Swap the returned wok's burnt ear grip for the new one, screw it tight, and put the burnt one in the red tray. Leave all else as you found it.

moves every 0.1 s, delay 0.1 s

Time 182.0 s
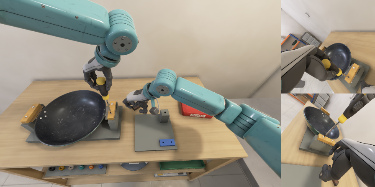C546 R494607327500600500410500543023t516521606i517573608m506544574e582577294 L465569326499600500593501462023t515474624i523436626m506437625e427497287 E497546

L501503499499562500500
L501503498500562500500
L500503499500560500500e444519478
L499503499500558500500
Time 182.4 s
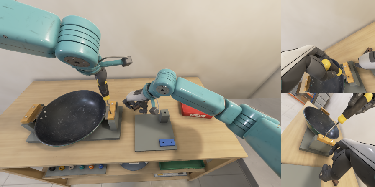C546 R494608328500600500410500543023t516521606i517573608m506544574e582577294 L465570326499600500540500408023t515474624i523436626m506437625e407499280 E497546

L500503499500555500500e460523481
L500503499500549499500
L499503500500544499500
L499503500500543500500
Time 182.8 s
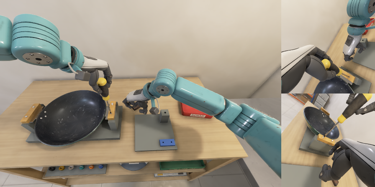C546 R494607327500600500410500543023t516521606i517573608m506544574e582576294 L466570326499600501461500408023t515474624i523436626m506437625e390508272 E497546

L500503500500543500500e490535507
L500503500500543500500e495546515
L499503500499546500500e504547520
L499503500499553500500
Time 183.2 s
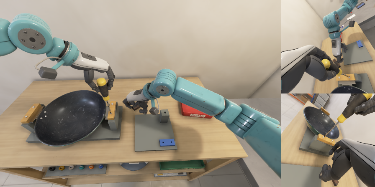C546 R494608328500600500410500543023t516521606i517573608m506544574e582576294 L466570326500600501415500447023t515474624i523436626m506437625e386521274 E497546

L500501500500544499500
L500497500500520499500
L499495499500491500500
L499496500500465500500
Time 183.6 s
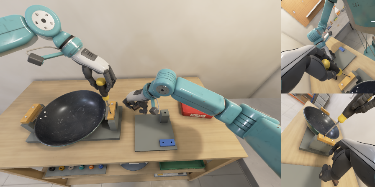C546 R494608327500600500410500543023t516521606i517573608m506544574e582576294 L466569325500600500400500507023t515474624i523436626m506437626e391530281 E497546

L500498500500451500500t503480494
L500499500500449500500
L501499500500451499500
L501499501500452499500
